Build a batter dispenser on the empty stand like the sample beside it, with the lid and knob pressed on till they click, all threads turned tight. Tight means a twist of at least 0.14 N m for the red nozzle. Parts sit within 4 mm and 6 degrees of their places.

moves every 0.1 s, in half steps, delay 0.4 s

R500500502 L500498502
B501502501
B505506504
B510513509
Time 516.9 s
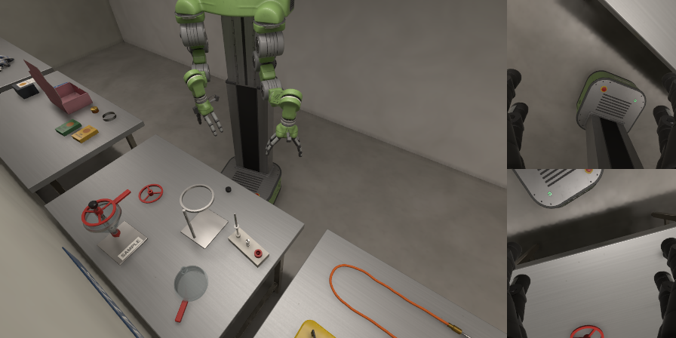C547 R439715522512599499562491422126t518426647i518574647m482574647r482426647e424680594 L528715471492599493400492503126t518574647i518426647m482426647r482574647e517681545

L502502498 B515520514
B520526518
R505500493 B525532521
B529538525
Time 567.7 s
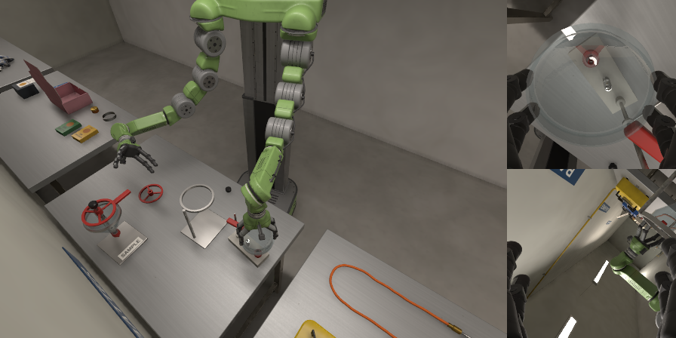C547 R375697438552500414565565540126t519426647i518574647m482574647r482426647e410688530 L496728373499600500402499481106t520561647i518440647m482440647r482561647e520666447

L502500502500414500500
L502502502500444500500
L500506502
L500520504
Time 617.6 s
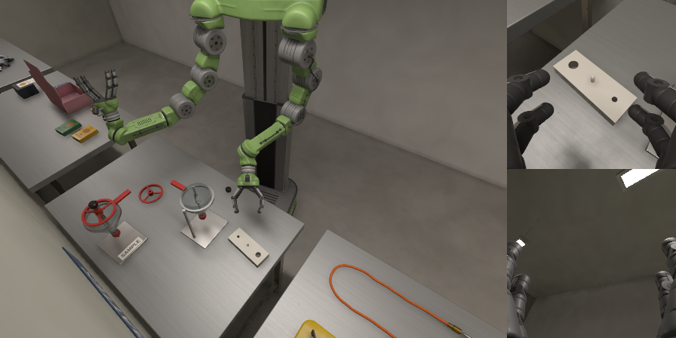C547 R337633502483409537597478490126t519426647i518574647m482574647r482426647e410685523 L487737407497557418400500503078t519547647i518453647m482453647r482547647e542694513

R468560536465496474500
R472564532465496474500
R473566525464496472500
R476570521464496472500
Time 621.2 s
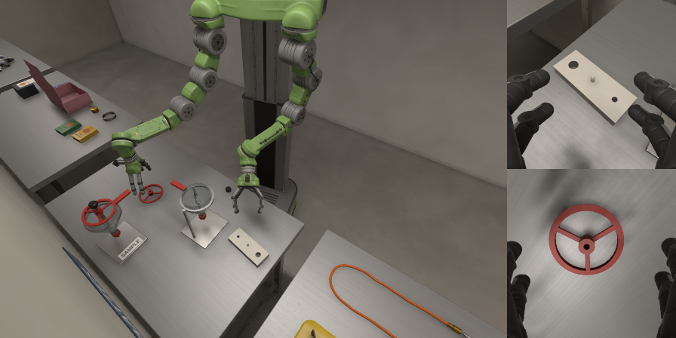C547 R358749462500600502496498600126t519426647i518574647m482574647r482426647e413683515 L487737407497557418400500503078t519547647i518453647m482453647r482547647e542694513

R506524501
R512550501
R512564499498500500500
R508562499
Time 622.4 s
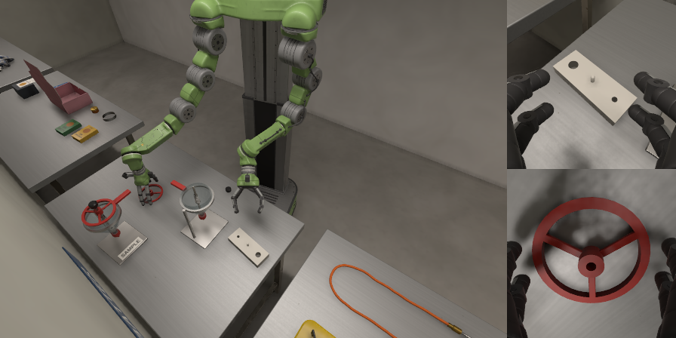C547 R360769461500600500496500600126t519426647i518574647m482574647r482426647e413684514 L487737407497557418400500503078t519547647i518453647m482453647r482547647e542694513

Rt500505500i500494500m500494500r500505500
Rt500511500i500489500m500489500r500511500
Rt500511500i500489500m500489500r500511500
Rt500509499i500489499m500489499r500511499
Rt500503500i500499500m500496500r500500499
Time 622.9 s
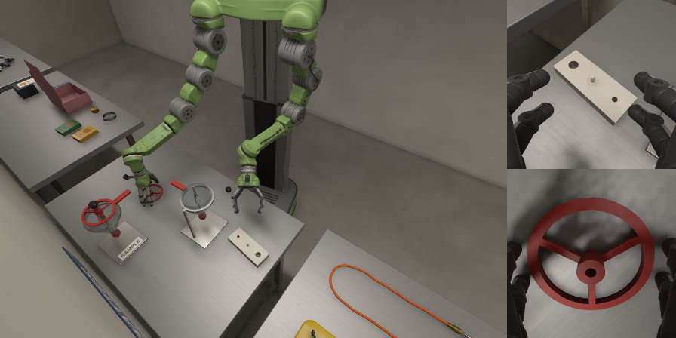C547 R360771461500600500496500600126t519427647i518574647m482574647r482426647e412684514 L487737407497557418400500503078t519547647i518453647m482453647r482547647e542694513

Rt500515503i500469503m500471503r500530503
Rt500537502i500439495m500441495r500561495
Rt499555496i500419480m500421480r500581480
R504480500t499554495r500580479
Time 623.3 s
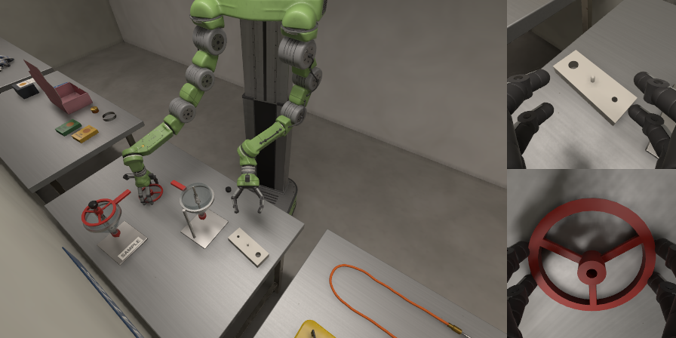C547 R360771461500600500496500600113t519436646i518565646m482564646r482435646e412684514 L487737407497557418400500503078t519547647i518453647m482453647r482547647e542694513

R508446497t498554494
R515414492500498500500r500580479
R527396487500496500500
R534390482
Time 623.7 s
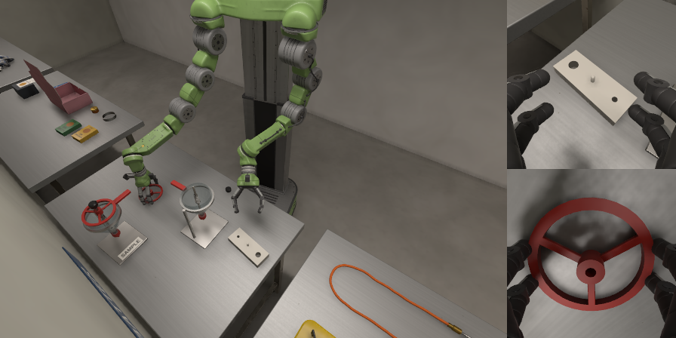C547 R360770461500600500496500600109t520438648i518562647m482561647r482437647e412684514 L487737407497557418400500503078t519547647i518453647m482453647r482547647e542694513

R538390477500496500500
R539390475502496498500
R539390475502496498500
R540390477502496498500 L500500502
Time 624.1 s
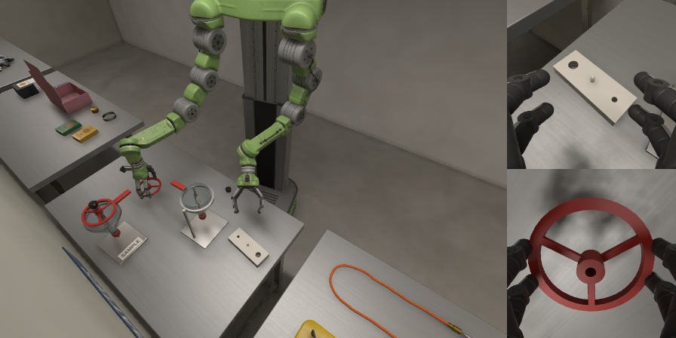C547 R364753459499600499494501600109t520438648i518562647m482561647r482437647e416686516 L487737407497557418400500503078t519547647i518453647m482453647r482547647e542694513

R540390477500496498500
R540390477500496498500
R541390475502494500500 L502498502
R549394470502494500500
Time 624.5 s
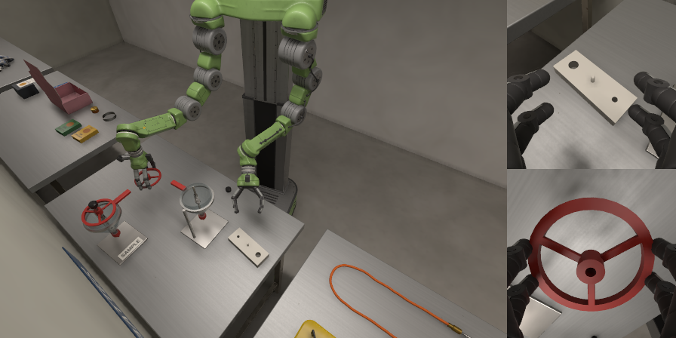C547 R371731454499600499491501600109t520438648i518562647m482561647r482437647e419682514 L487737407497557418400500503078t519547647i518453647m482453647r482547647e542694513

R556400465502494500500
R564410460500492498500i501421479m501423479r501580478
R573422455500488498500
R583438450500488500500
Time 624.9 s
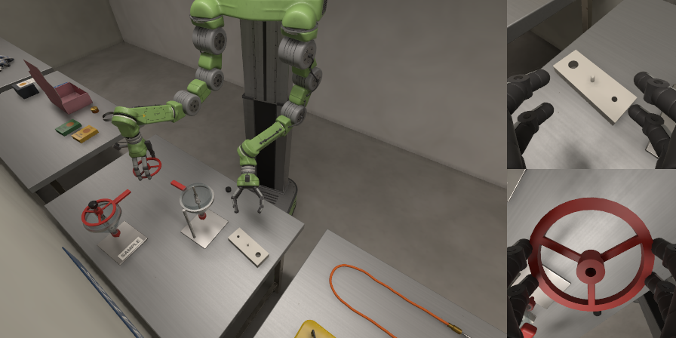C547 R379709449499600500488500599109t520438648i518562647m482561647r482437647e421673510 L487737407497557418400500503078t519547647i518453647m482453647r482547647e543694513

R590454447500486500500i501421479m501423479r501581478
R594468444500486498500i501421479m501423479r501581478
R598482442500486498500i501421479m501423479r501581478
R598492440500486500500i501421479m501423479r501581478
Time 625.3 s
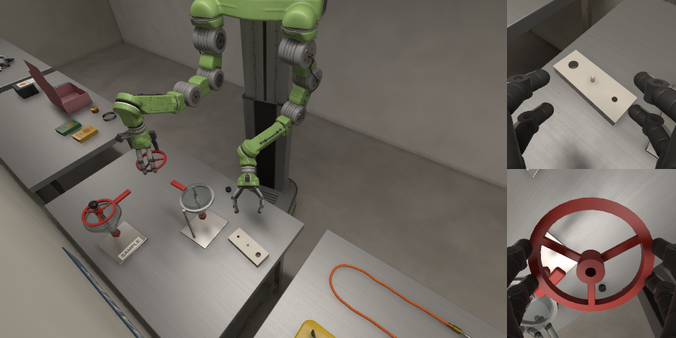C547 R393691440500600500481500598109t520438648i518562647m482561647r482437647e425659505 L487737407497557418400500503078t519547647i518453647m482453647r482547647e542694513

R598498440500484500500i502421479m502423479r501581478
R592500443498484500500i502421479m502423479r502581478
R585502450498486498500i502421479m502423479r502581478
R570504459498490498500i502421479m502423479r502581478
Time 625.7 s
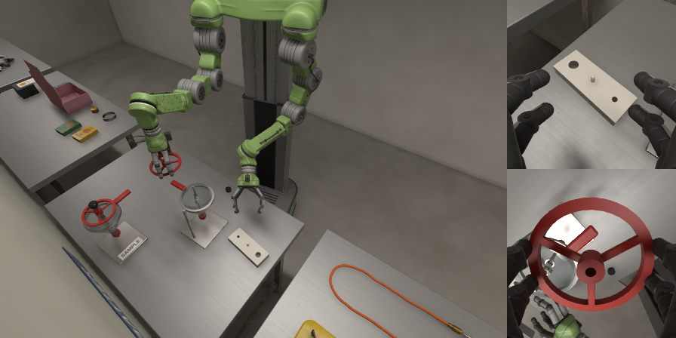C547 R412686427500600500472500596109t520438648i518562647m482561647r482437647e432651498 L487737407497557418400500503078t519547647i518453647m482453647r482547647e542694513

R553506469498492498500t497553494i502421479m502423479r502581478
R532508482i502421479m502423479r502581478
R513504494498498500500i502421479m502423479r502581478
Ri502421479m502423479r502581478
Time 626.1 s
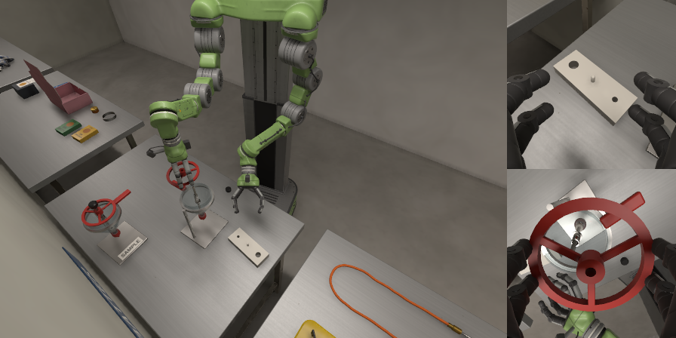C547 R431686415500600501462500592109t520438648i518562647m482561647r482437647e440650488 L487737407497557418400500503078t519547647i518453647m482453647r482547647e543694513

Ri502421479m502423479r502581478
Ri502421479m502423479r502581478
Ri502421479m502423479r502581478
Ri502421479m502423479r502581478
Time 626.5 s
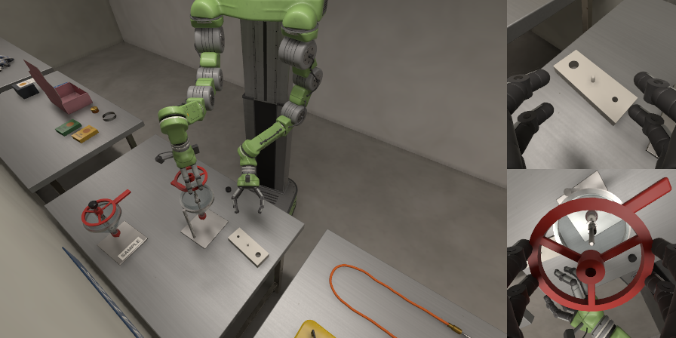C547 R437688412500600500459500591109t520438648i518562647m482561647r482437647e444651484 L487737407497557418400500503078t519547647i518453647m482453647r482547647e543694513

R498498504i502421479m502423479r502581478
Ri502421479m502423479r502581478
R498498504i502421479m502423479r502581478
Ri502421479m502423479r502581478
Ri503421479m503423479r502581478
R500500502i503421479m503423479r502581478
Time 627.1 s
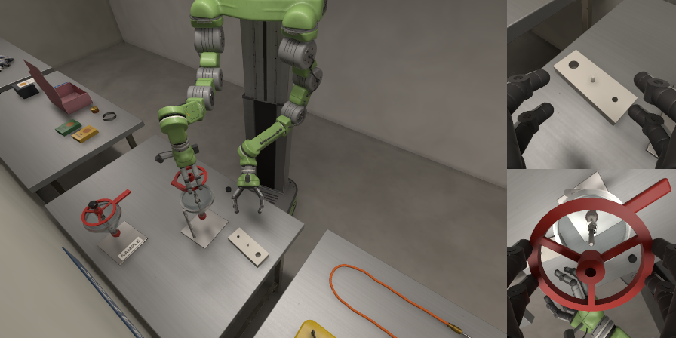C547 R436688412500600500459500591109t520438648i518562647m482561647r482437647e444651484 L487737407497557418400500503078t519547647i518453647m482453647r482547647e543694513

R500510502498498502500i503421479m503423479r503581478
R500522502497496504500i503421479m503423479r503581478e503518506
R500530502i503421479m503422479r503581478e503516508
R500530502i503421479m503422479r503581478e501512506
R498528504i503421479m503422479r503581478e500512504
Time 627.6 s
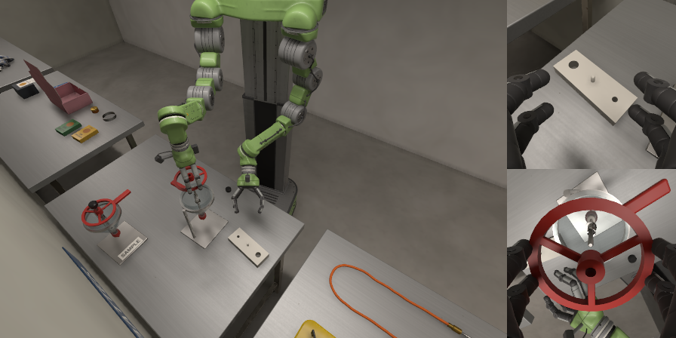C547 R436688412500600500459500591109t520438648i518562647m482561647r482437647e444651485 L487737407497557418400500503078t519547647i518453647m482453647r482547647e543694513

R498524504i503421479m503422479r503581478e500514504
R500518502i503421479m503422479r503582478e500510502
R500514502t497552494i503421479m503422479r503582478
R500512504i503421479m503422479r503582478
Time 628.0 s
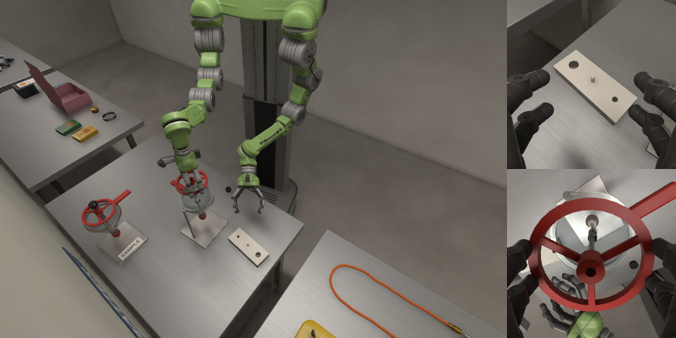C547 R436694412498600498458501591109t520438648i518562647m482561647r482437647e444654486 L487737407497557418400500503078t519547647i518453647m482453647r482547647e543693513

R500512504i503421479m503422479r503582477
R500514504i503421479m503422479r503582477
R500512502i503421479m503422479r503582477
R498508502i503421479m503422479r503582477
